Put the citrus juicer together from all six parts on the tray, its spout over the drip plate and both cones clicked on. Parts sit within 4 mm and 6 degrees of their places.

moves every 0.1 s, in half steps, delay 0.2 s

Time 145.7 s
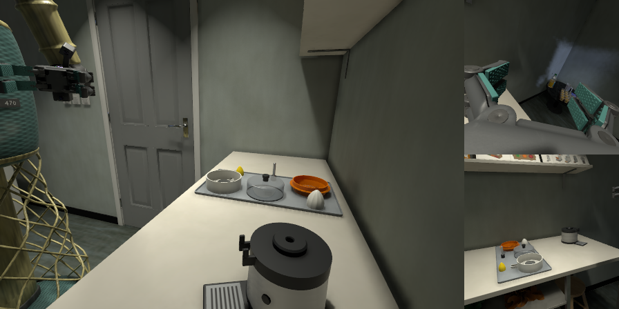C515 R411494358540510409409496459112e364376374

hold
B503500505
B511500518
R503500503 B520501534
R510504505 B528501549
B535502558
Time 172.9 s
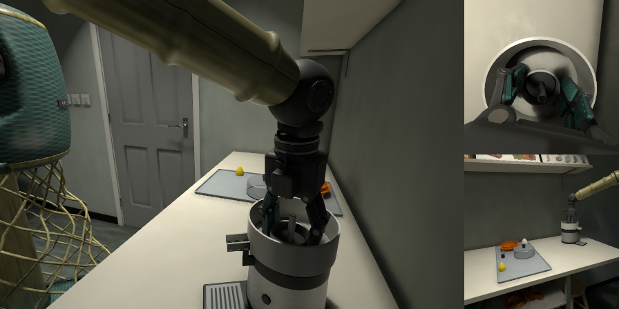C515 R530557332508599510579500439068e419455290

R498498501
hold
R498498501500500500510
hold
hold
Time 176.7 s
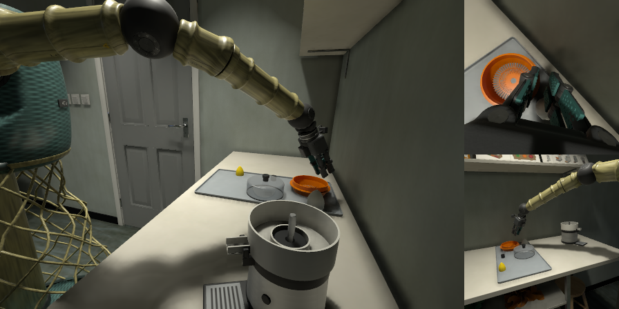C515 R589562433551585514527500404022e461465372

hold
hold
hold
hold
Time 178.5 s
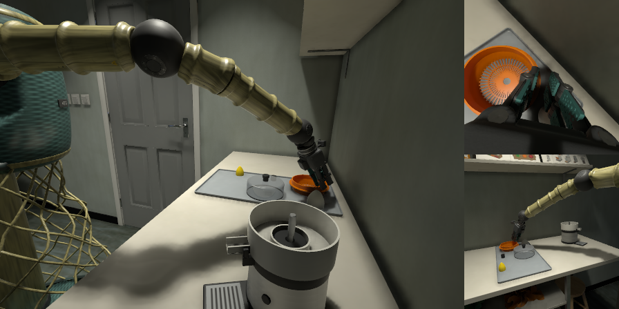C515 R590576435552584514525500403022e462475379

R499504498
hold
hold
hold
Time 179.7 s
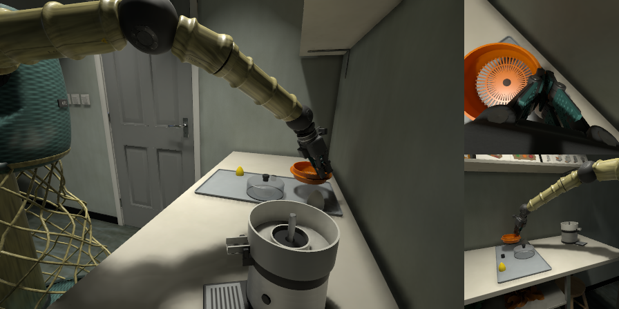C515 R587561429553584512523500403003e460460371

R454462412499512503500
R454466412498512501500
R454468412498512501500
R451468411499512503500
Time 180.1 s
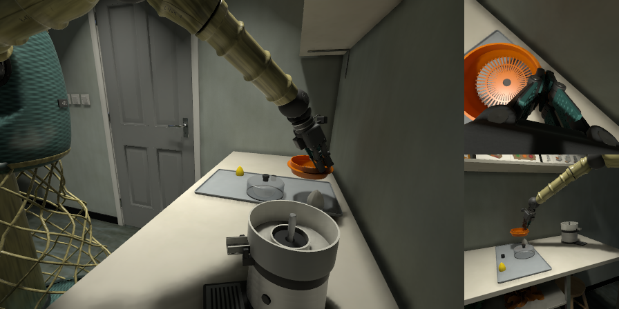C515 R578551411554584508516499401003e454442357

R452466412499510503500
R453466410499510503500
R453468410498512501500e458452446
R454468412498512501500e455452449
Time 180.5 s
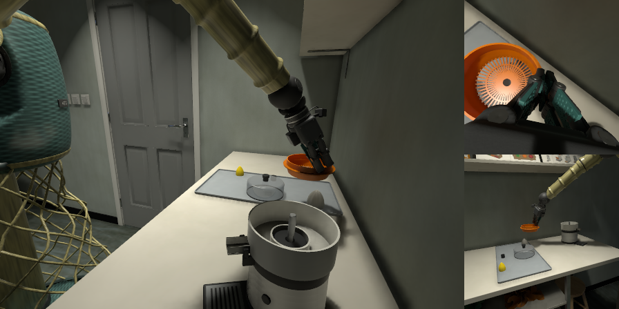C515 R567544392555584503508498400003e446429344

R454466414498512501500e454460445
R454466412499512503500e452466440
R453468410501512502500e450468440
R453470410500512500500
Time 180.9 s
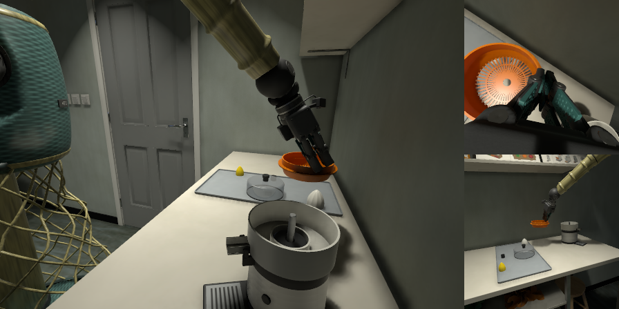C515 R557537372555584497499497400003e436419332

R452474408498512501500
R452476408498512501500
R452482408498512501500
R452488408499512503500
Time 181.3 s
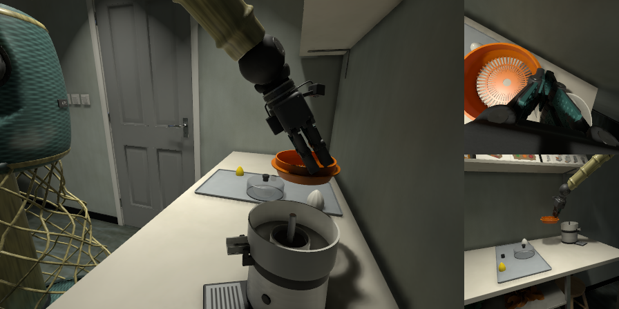C515 R546531352554584492490497401003e424412319

R454496405499512503500
R452502408498512501500e452494454
R457506417498512501500e459496463
R464506432498510501500e466502466
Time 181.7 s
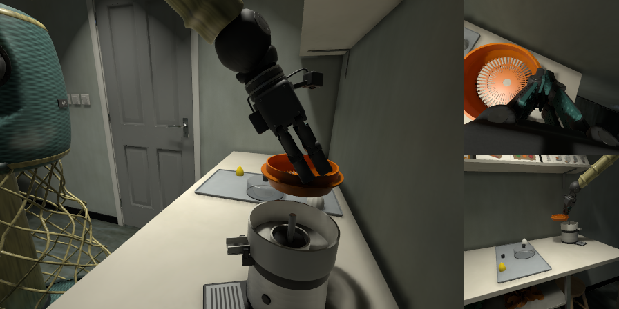C515 R536528331552584487482496402003e412411306

R474506451498506501500e476502476
R482504470500504500500e486500488
R491502486e494500495
Re499500498
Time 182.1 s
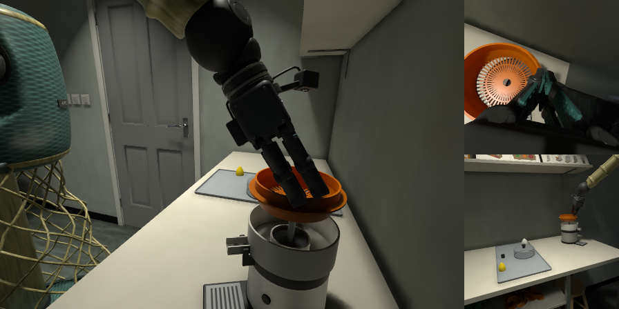C515 R528530316551584483475495403003e404411299

hold
hold
hold
hold
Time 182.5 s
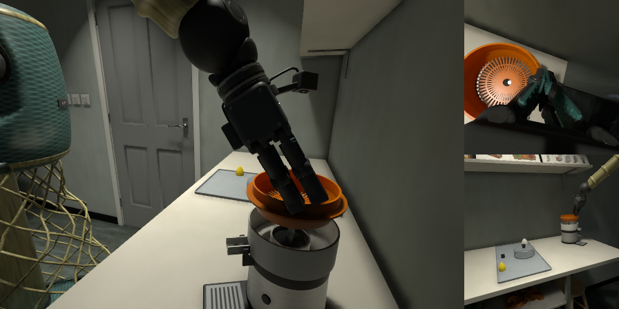C515 R527530314551584482474495404003e403410298

R497496505
hold
hold
hold
R500510500
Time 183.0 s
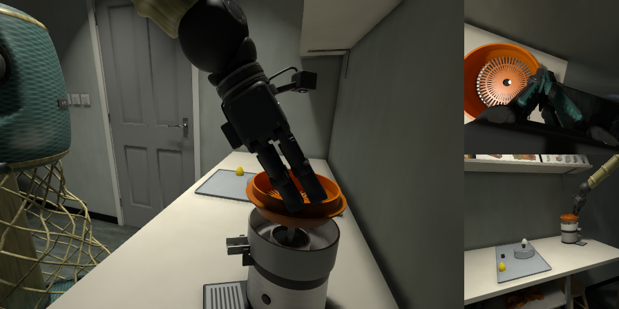C515 R526530314551584482474495403003e403410298

R502520499
R502524499502500499500
R500526500
R498530501
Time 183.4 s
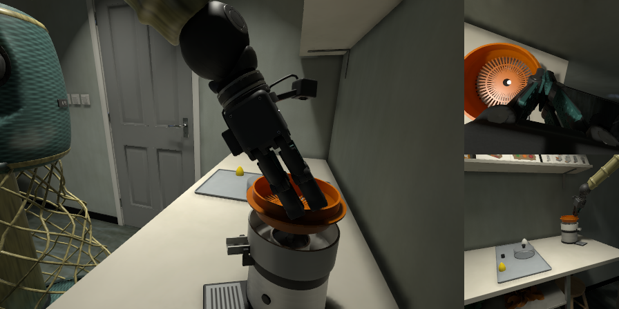C515 R527532314551584482474495404003e404411298

R499534503
R499532503
R499524503
R498512501
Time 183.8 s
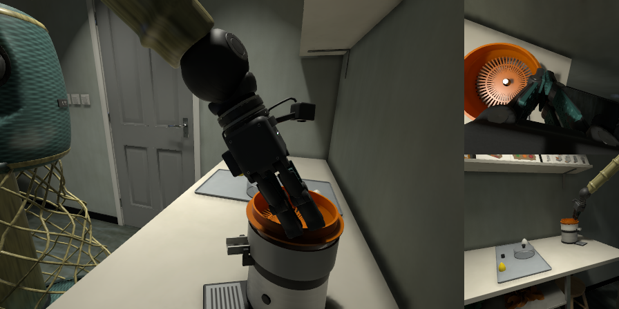C515 R527539314551584483474496403003e407415298

hold
hold
hold
R499504498
hold
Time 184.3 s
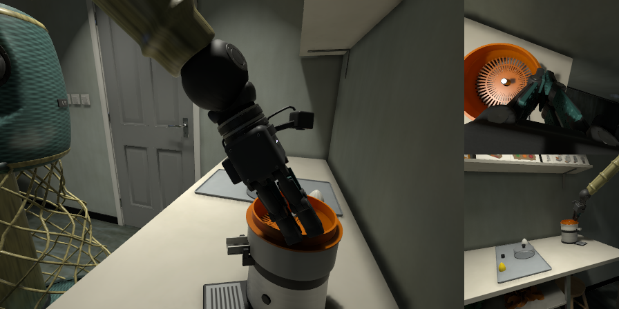C515 R527542314551584483475496403003e409416298

R499504498500500500510
hold
hold
hold
hold
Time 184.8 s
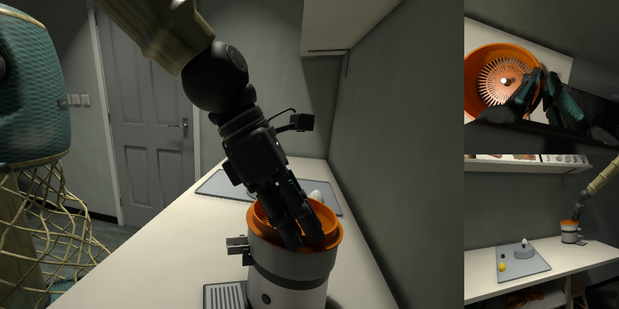C515 R527543314551584483475496403016e409416298

hold
hold
hold
hold
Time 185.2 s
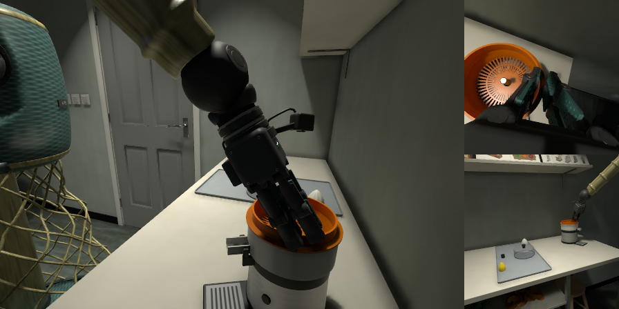C515 R527543314551584483475496403016e409416298

R499480503
R498458507
R497436524500496500500
R494428548500492500540
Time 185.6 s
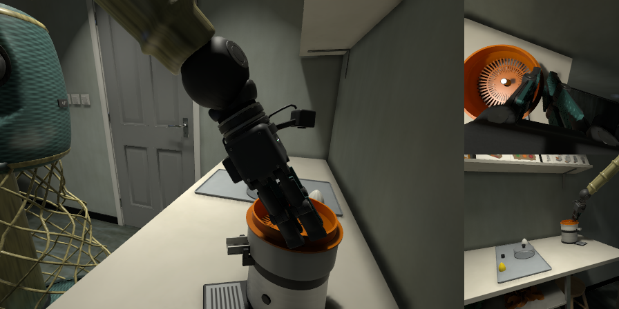C515 R527540314551584483474496403016e408416298

R493454578501488502540
R491492599501484502539
R492516607500482500500
R494520609500482500500
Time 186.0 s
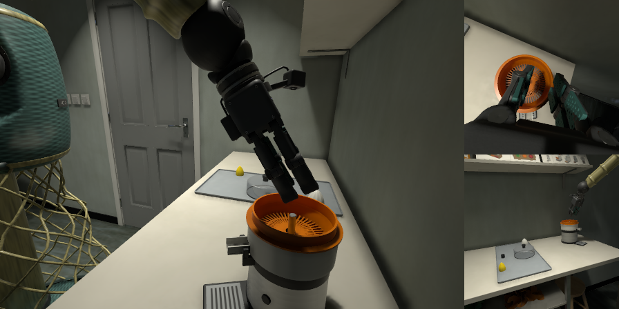C515 R526529323552584486480496402039e404409300

R492520607501482502500
R490520608503482501500
R490520608502482499500
R490520608500482500500
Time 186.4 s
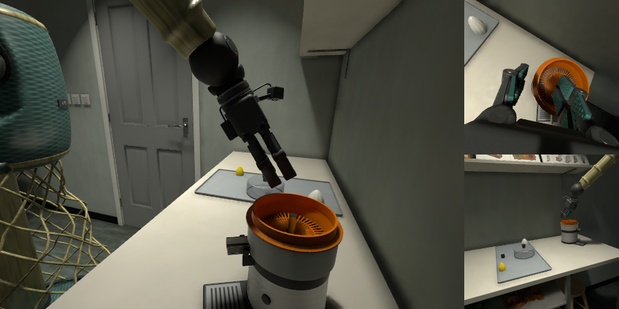C515 R525534350552585494495496400058e412407309

R490522608503482501500
R492520607503482501500
R491520605502480499500
R489520606502480499500
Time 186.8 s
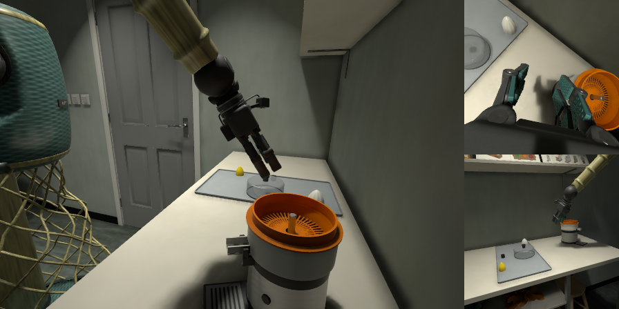C515 R523539374552585502508497400058e420408318

R489520606500482500500
R492522607500482500500
R492522607503482501500
R489520606503482501500e533510565
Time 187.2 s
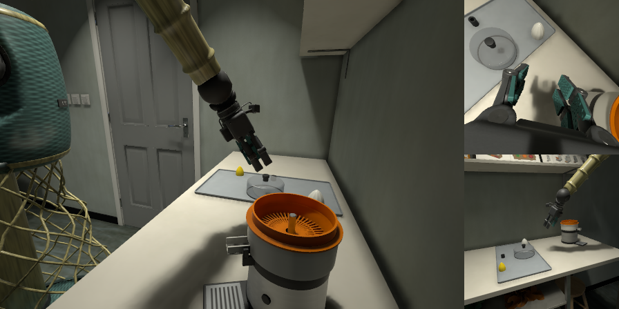C515 R522544397552585509522497403058e429410330

R489518606502482499500
R491520605500482500500
R491520605501480502500
R492520607503480501500
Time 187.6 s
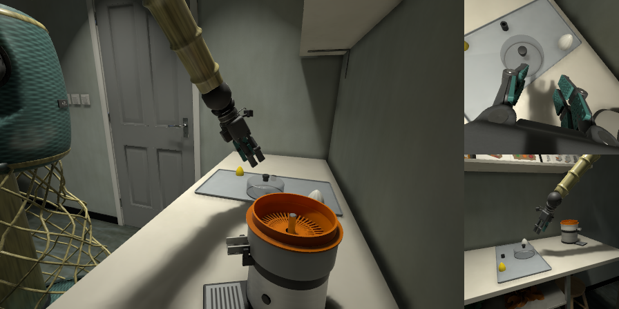C515 R520548421549585517535498406058e437412344

R491522605502482499500
R489522606500482500500
R491522605501482502500
R491524605503482501500
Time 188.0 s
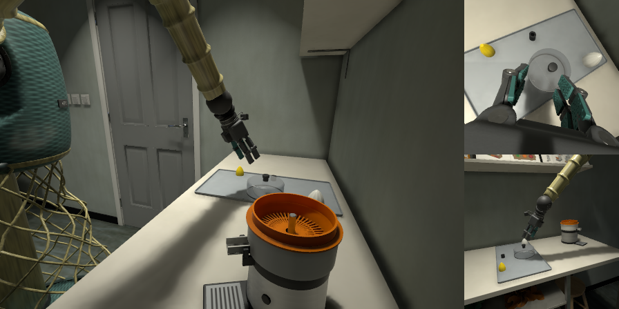C515 R519554444545586524548498413058e444416360

R491526605502482499500e519524580
R490530602500482500500
R490532602500482500500
R491534599500484500500
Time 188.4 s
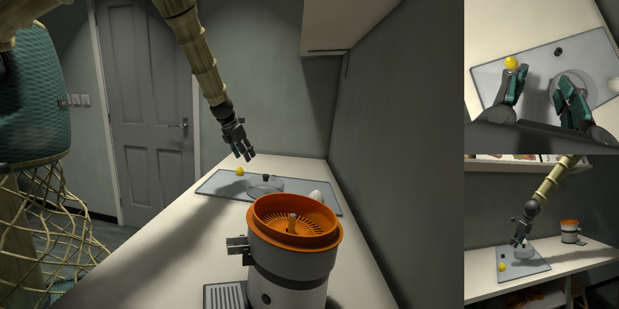C515 R517559468541586530560499420058e449421379

R493532590503486501500
R495528577503486501500
R496520556502490499500
R498512534500494500500
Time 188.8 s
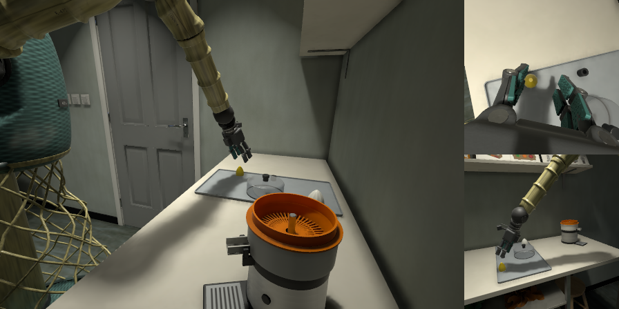C515 R516567489536586535569500428058e452429395

R497504518
hold
hold
hold
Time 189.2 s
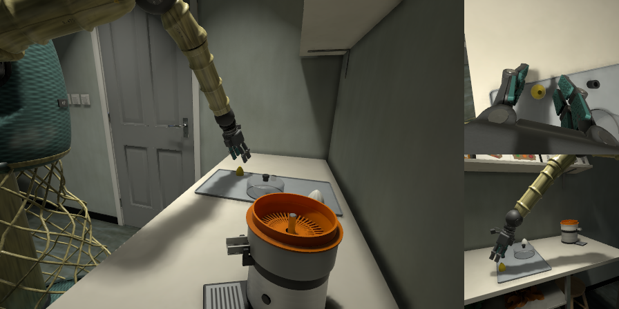C515 R515570496535587536572500431058e454435399

hold
R499500498
R501502496
hold
R500500500
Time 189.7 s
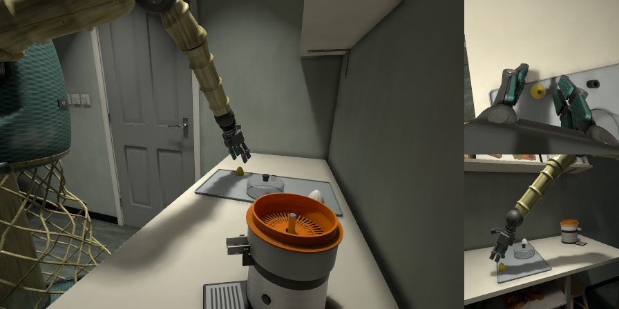C515 R515570496535587536572500431058e454434399

hold
hold
R500510500
R499524498
R501540497
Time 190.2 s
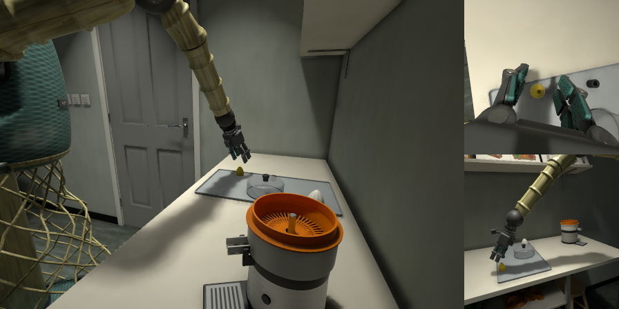C515 R515570495535586536572500431058e454435399

R501550497
R499550498
R500538500
R500528500
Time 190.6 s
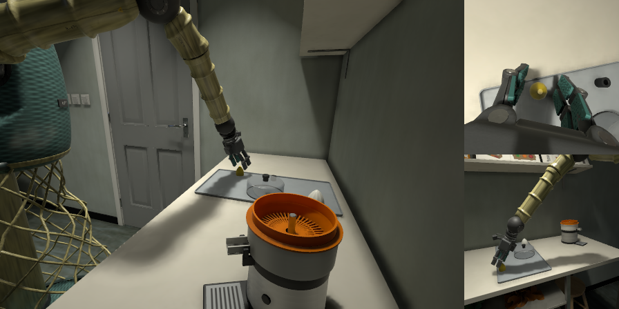C515 R515579495534587536572500431058e455440402

R500520500
R500510500
hold
hold
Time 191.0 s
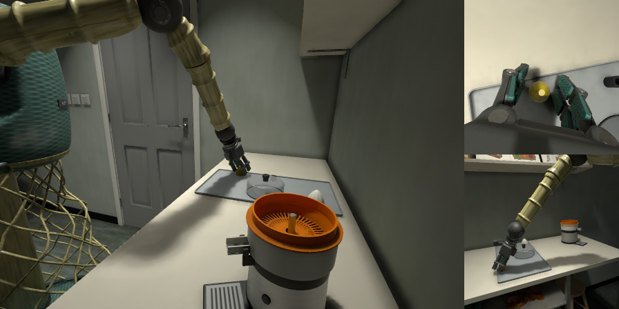C515 R515585495534587536572500431058e456444403

R498500501500500500462
R500500500
hold
hold
hold
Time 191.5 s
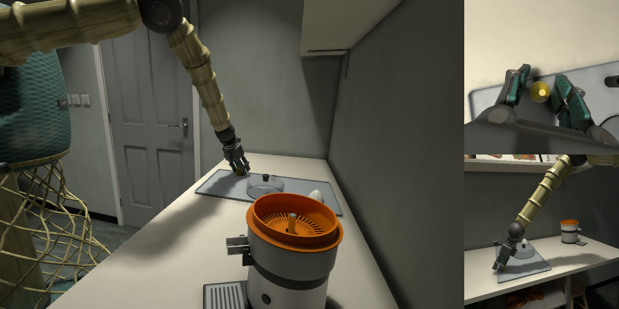C515 R515585495534587536572500431042e456445403

hold
R498480501e494480500
R498460494e490464495
R499444471500506500500e488448474
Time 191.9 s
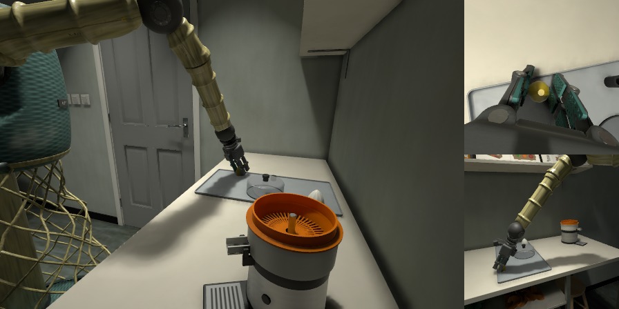C515 R515585495534587536572500431039e456445403

R504438444500512500500
R507446420500516500500
R508462403500518500500
R510470396500520500500
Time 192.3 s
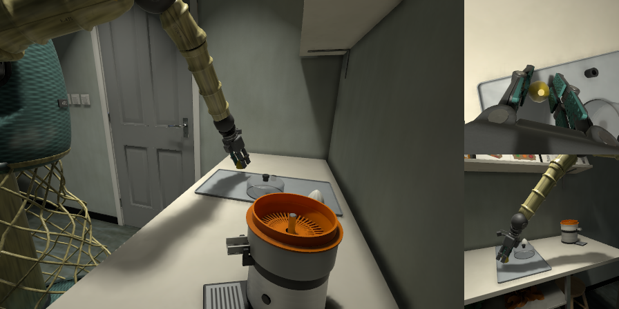C515 R516573486537586534568500426039e454435398

R510468396498520501500
R508468399498520501500
R508468399501520502500
R510468396500520500500
